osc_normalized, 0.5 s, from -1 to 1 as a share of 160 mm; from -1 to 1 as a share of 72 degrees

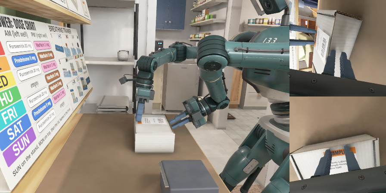R 549 -34 95, 14 6 -99, 0 -100 -6, 30. L 409 -35 66, 87 -1 -49, -49 1 -87, 12. Base. Camera 596 795 387, -8 -97 -24, -100 7 3

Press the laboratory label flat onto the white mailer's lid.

[-0.314, -0.001, -0.014, 0.000, 0.000, 0.000, 0.45, 0.013, -0.001, -0.023, 0.000, 0.000, 0.000, 0.78, 0.000, 0.000, 0.000]
